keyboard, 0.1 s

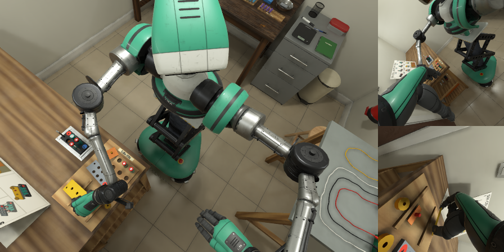R -303 883 36, -54 76 35, -55 -1 -83, 29, tips 15 16 124, 16 77 126, 7 44 66, -10 41 58, -21 40 53. L 181 622 -55, -1 100 0, 67 0 -75, 96, tips 15 12 123, 21 -106 124, 4 -106 125, -13 -107 122, -28 -104 102. Base. Camera 1798, 13 91 39, 99 -14 0

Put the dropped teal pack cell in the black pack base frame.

R> r1 x15
